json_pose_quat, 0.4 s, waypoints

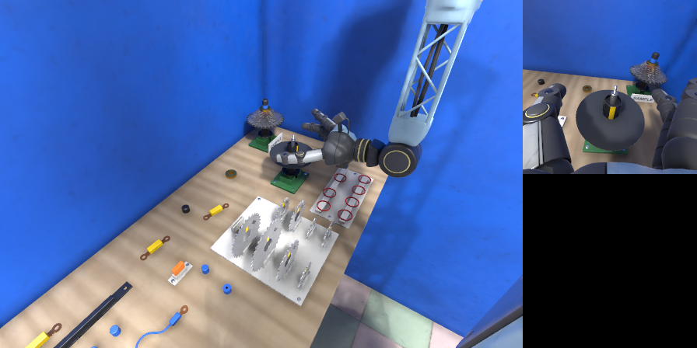R 681 -135 161, 89 40 -20, 42 -90 6, 147, tips 0 -86 177, 30 122 160, 0 84 179, -30 123 158. Camera 184 282 597, 64 -39 -66, -53 -85 -1
{"arm": {"position": [0.681, -0.135, 0.161], "rotation": [0.113, -0.753, -0.189, -0.620], "gripper": 0.147, "thumb": [0.000, -0.086, 0.177], "index": [0.030, 0.122, 0.160], "middle": [0.000, 0.084, 0.179], "ring": [-0.030, 0.123, 0.158]}}

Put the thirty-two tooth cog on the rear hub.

{"arm": {"position": [0.650, -0.100, 0.187], "rotation": [-0.038, -0.736, -0.369, -0.566], "gripper": 0.148, "thumb": [0.000, -0.088, 0.175], "index": [0.030, 0.126, 0.156], "ring": [-0.030, 0.124, 0.157]}}
